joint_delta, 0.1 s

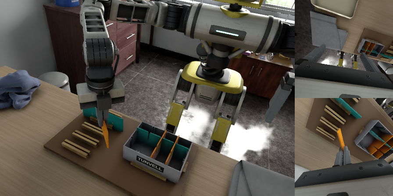R joints 102 43 -104 84 -81 85 -6, 513 -247 901, 1 0 -100, -70 71 -1, 2. L joints 126 27 -112 70 -59 97 -141, 510 176 1080, 0 0 -100, 0 -100 0, 110. Torso joints 335. Base. Camera 858 -4 1311, -75 -26 -61, -39 92 9

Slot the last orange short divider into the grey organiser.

R508486496579504486745498 L498502499505499496502500 T503 B500500500
